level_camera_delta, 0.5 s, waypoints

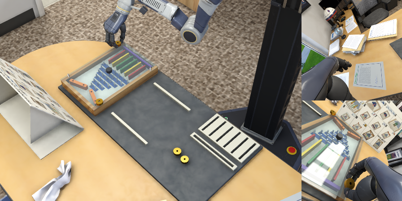R -186 1120 1296, 0 100 0, -75 0 -66, 19, tips 15 29 124, 24 62 125, 6 63 126, -10 41 57, -22 41 52. L 496 776 639, 0 100 0, 58 0 82, 96, tips 15 12 123, 21 -106 124, 4 -106 125, -13 -107 122, -28 -104 102. Base. Camera 1189, -3 76 65, 100 4 0

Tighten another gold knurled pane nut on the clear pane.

R500500499501623500485t502516496i499493498m500491497r499501499l500500500 L500500500500500500500 B500500500
